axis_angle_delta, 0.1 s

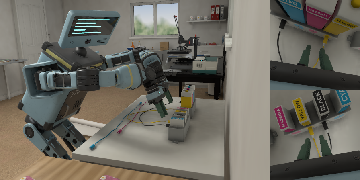R 662 -128 80, 43 -6 -90, -14 -99 0, 26. L 650 106 85, 43 5 -90, 11 -99 0, 26. Camera 929 -1283 493, -33 91 -24, 94 33 -3

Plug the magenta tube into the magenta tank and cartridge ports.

right position: -3.1 -1.2 0.9; rotation: 0.01 0.03 -1.00 12.2
left position: -3.6 4.5 0.7; rotation: 0.00 0.00 1.00 12.8
